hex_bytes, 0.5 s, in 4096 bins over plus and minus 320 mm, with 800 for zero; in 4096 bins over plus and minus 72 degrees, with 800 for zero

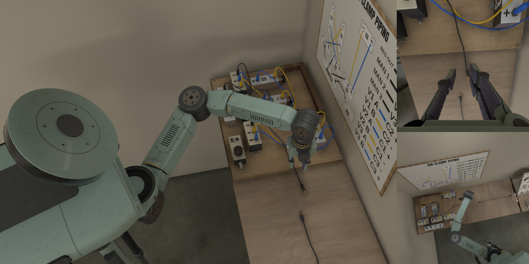R 198 1207 743, -1 100 8, 100 0 7, 30. Base. Camera 1326, -10 80 60, 99 12 0

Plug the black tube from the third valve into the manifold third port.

75A85094480F7676FBBFF800800800
